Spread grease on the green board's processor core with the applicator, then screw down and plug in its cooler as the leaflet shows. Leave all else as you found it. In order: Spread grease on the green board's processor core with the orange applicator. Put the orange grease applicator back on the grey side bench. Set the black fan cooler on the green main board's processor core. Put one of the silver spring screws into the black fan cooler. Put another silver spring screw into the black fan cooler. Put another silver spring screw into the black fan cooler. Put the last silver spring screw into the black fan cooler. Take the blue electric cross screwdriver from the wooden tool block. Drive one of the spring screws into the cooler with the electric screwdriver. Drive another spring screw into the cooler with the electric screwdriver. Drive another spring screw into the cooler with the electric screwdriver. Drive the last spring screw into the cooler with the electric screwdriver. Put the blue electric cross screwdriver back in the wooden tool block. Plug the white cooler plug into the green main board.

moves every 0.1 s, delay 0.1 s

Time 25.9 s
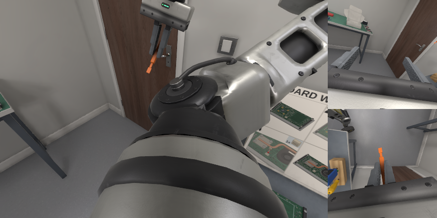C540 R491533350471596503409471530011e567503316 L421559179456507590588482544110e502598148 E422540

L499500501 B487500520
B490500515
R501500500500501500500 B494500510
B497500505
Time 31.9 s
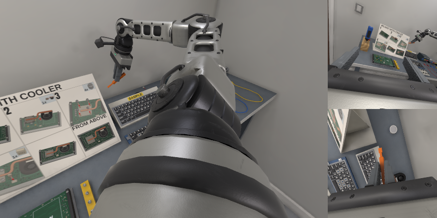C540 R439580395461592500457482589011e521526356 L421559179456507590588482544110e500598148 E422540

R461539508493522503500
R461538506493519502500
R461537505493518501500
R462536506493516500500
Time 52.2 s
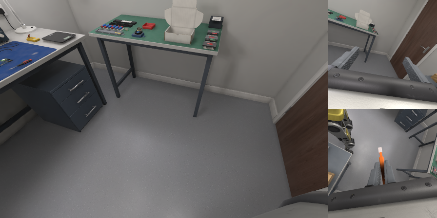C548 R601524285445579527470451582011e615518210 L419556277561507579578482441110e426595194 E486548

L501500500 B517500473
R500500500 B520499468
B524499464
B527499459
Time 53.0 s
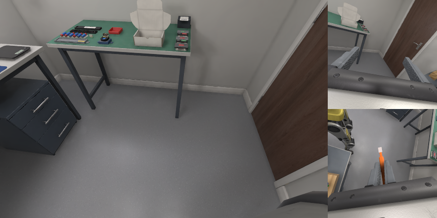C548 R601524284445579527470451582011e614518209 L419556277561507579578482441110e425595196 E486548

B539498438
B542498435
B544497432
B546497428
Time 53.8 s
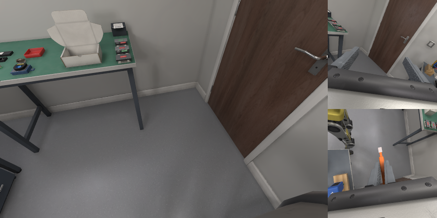C548 R601524284445579527470451582011e614518209 L419556277561507579578482441110e425595197 E486548

B553496417
B555496415
B556496413
B556496412
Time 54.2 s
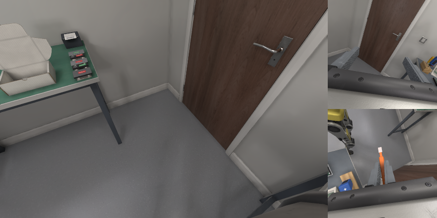C548 R601524284445579527470451582011e614518209 L420556277561507579578482441110e425595198 E486548

B556495412
B556495412
B556495412
B556496412
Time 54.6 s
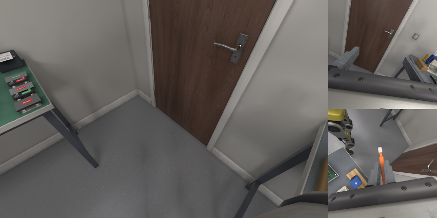C548 R601524284445579527470451582011e614518209 L420556277561507579578482441110e425595198 E486548

B556496412
B556496413
B555495414
B554495415
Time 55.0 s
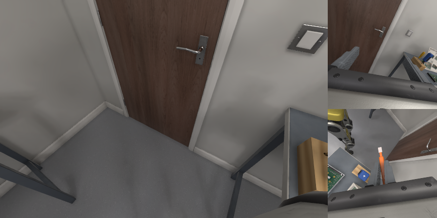C548 R601524284445579527470451582011e614518209 L420556277561507579578482441110e425595198 E486548

B553496417
B552497420
B550497422
B549496424
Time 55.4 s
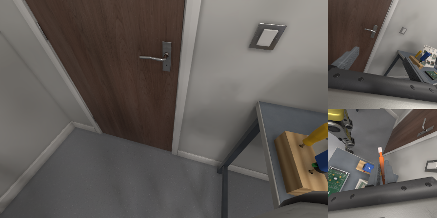C548 R601524284445579527470451582011e614518209 L420556277561507579578482441110e425595197 E486548

B547496426
B545497430
B542498433
B540498437
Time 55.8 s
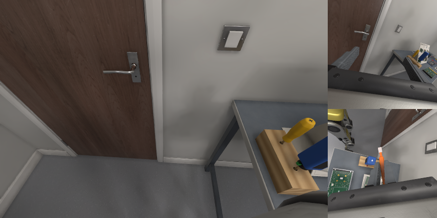C548 R601524284444579527470451582011e614518209 L420556277561507579578482441110e425595196 E486548

L500500499 B538498440
B536498444
B534498448
R500500500 B531499453
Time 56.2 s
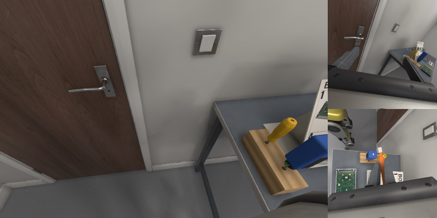C548 R601524284445579527470451582011e614518209 L420556277561507579578482441110e426595195 E486548

B527499457
B524499461
L500499499 B522499466
R500500500 B519500471
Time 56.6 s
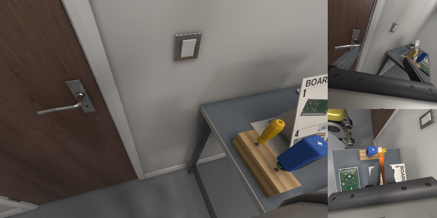C548 R601524284445579527470451582011e614518209 L420556277561507579578482441110e426595194 E486548

R499500501 B515500476
B512500481
L500500499 B509500486
L499500499 B506500491
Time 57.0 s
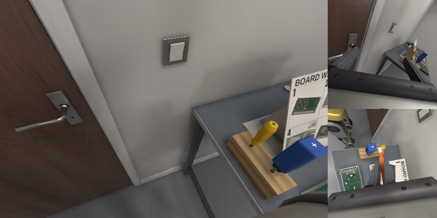C548 R601524284445579527470451582011e615518210 L419556277561507579578482441110e426595193 E486548

hold
L500500499 B503500507
R500500500 B507500521
B513500537
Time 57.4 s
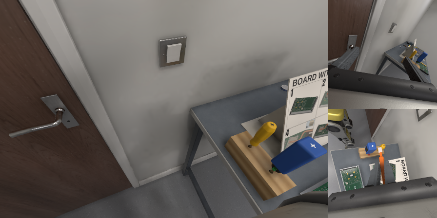C548 R601524284444579527470451582011e615518212 L419556277561507579578482441110e426595193 E486548

L499501501 B519501550
R499500502 B523501561
L499500500 B526502569
R499500501 B527502572
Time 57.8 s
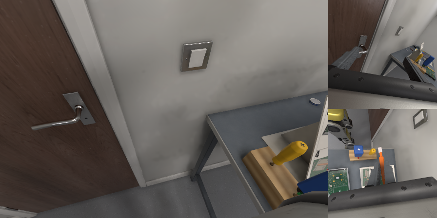C548 R601524285444579527470451582011e615517215 L419556277561507579579482441110e427595192 E486548

B527502572
B525501568
B522501560
B517501548
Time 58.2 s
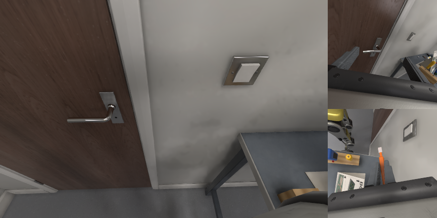C548 R601524285445579527470451582011e615517213 L419556277561507579578482441110e427595192 E486548

B512501534
B507500519
R501500498 L501500500
R502500498
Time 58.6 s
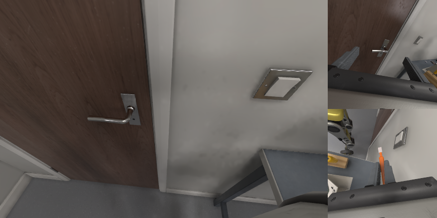C548 R601524285445579527470451582011e615517210 L419556277561507579578482441110e427595192 E486548

hold
hold
hold
hold
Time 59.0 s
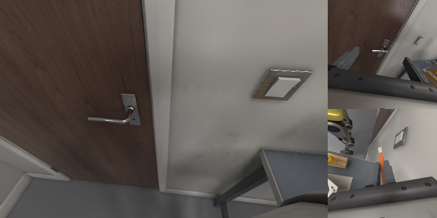C548 R601524284445579527470451582011e615518210 L419556277561507579578482441110e426595192 E486548

hold
E499500
E484498
E457494
E423490
E390486
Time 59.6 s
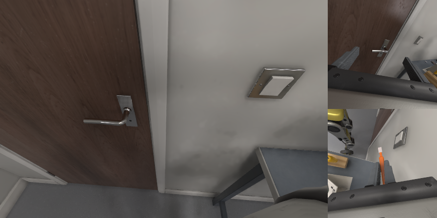C547 R596524294442579522463451579011e616518221 L415556269553507584584482448110e430595186 E480547

E366483
E354482
E355482
E369484
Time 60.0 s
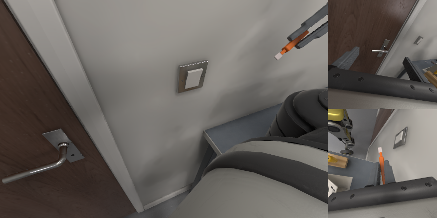C543 R547526335439579488427451547011e603519284 L407558219501507600598482500110e464597156 E449543

E395487
E430491
hold
hold
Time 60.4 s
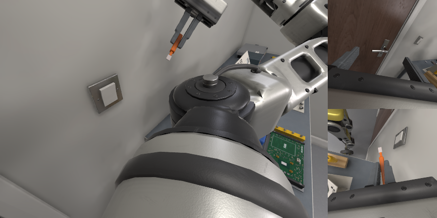C540 R498527346450579464414451512011e570520323 L419559181459507591589482541110e497598148 E424540

hold
hold
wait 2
R498501500
R489505499501501502500
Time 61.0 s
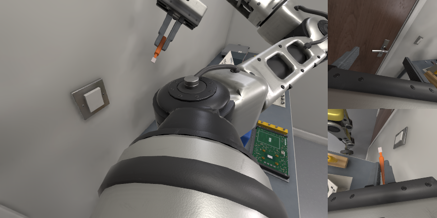C540 R494527345451579462414451510011e567521325 L421559179456507590588482544110e500598148 E422540

R477510498502502505500
R466516500503502509500
R464519505502501511500
R487516512497496507500
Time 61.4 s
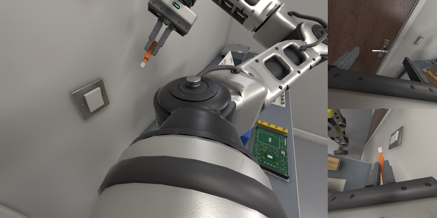C540 R484532345443575465419443510011e566525327 L421559179456507590588482544110e500598148 E422540

R516511518491491500500
R536506520488489495500
R543505517488489492500
R543505514488491490500e495479503
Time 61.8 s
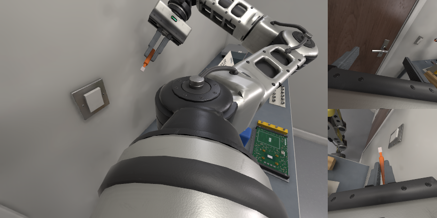C540 R491536353449569450417444507011e563526331 L421559179456507590588482544110e500598148 E422540

R541506512489492489500e495464499
R536507509490494489500e492451495
R531509507490496490500e484444496
R528511505490498490500e475445499
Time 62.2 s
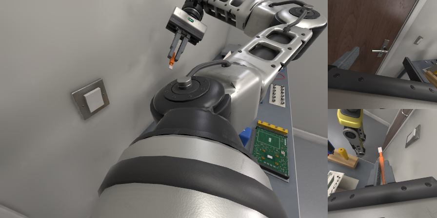C540 R507539357465566434409458507011e559507330 L421559179456507590588482544110e500598148 E422540

R523516503491501488500e476463503
R516522500491504486500e482483507
R504529497493507485500e489494507
R493534495496509485500
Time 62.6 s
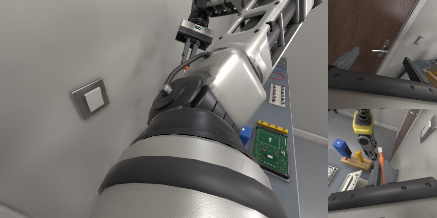C540 R515547358474562426404476514011e551497332 L421559179456507590588482544110e500598148 E422540

R483541495499509487500
R478547497500510490500
R478550500501511493500
R480551501502511495500
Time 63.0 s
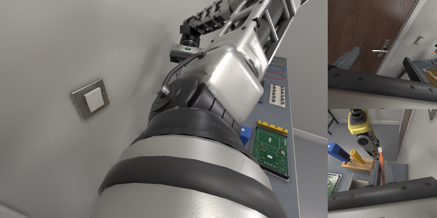C540 R508565356474564428404494528011e548500337 L421559179456507590588482544110e500598148 E422540

R482551502502512496500
R482552504502513497500
R481552505502513498500
R481552506502514498500
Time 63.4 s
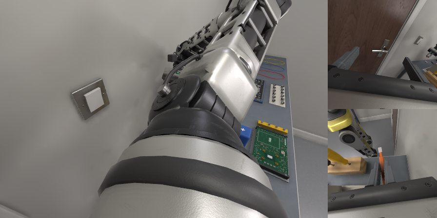C540 R500587357465567435411498545011e545508343 L421559179456507590588482544110e500598148 E422540

R482551507502515497500
R483551507502515497500
R486550506501513498500
R489546504501509499500
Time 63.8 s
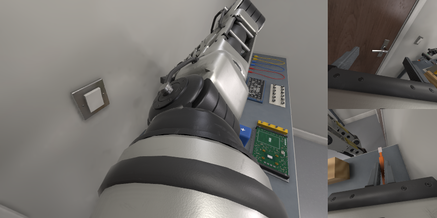C540 R493609360455570444422500563011e539519349 L421559179456507590588482544110e500598148 E422540

R494536503501505499500
R498525501e484513508
R500513500e488505505
R501504500e495501502
